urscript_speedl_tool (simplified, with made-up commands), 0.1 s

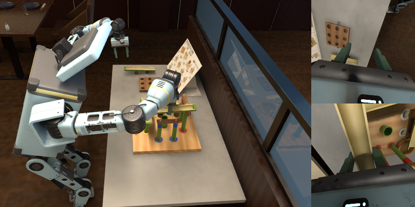R 120 923 1054, 1 100 -1, -9 1 100, 47. L -180 877 1535, 10 99 -5, -99 9 -9, 64. Base. Camera 1193, 3 64 77, 100 -5 0

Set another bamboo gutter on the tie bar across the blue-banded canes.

right: speedl(in_tool([0.000, 0.007, 0.004, 0.00, 0.00, 0.00]), a=5)
right: rq_move(170)
left: speedl(in_tool([0.000, 0.000, 0.000, 0.00, 0.00, 0.00]), a=5)
left: rq_move(107)
set_base([0.000, 0.000, 0.00])
